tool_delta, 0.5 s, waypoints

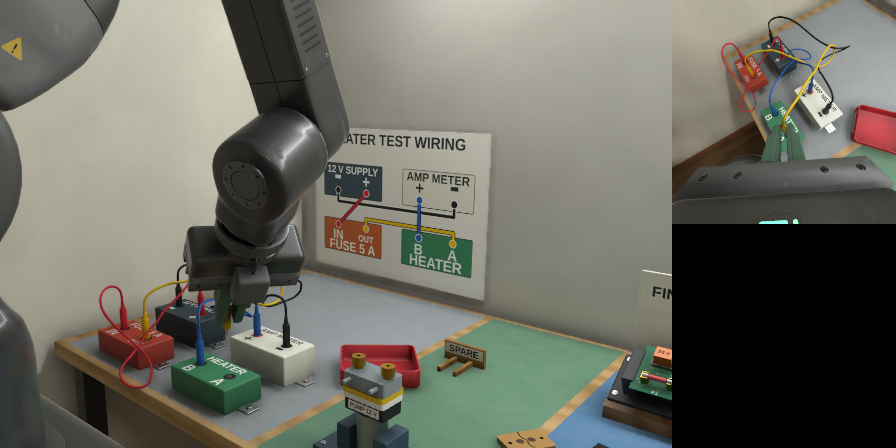R -119 233 665, -27 78 56, 93 6 37, 8. Base. Camera 347, 0 20 98, 100 0 0

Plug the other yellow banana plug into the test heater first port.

R481502523506497484492 B500500500
